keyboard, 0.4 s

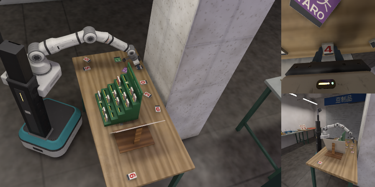R 155 1552 1598, 38 92 12, -31 0 95, 37. Base. Camera 1572, 9 77 64, 99 -11 0

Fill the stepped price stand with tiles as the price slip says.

> a18 r51 s20 i6 e7 j4 x37
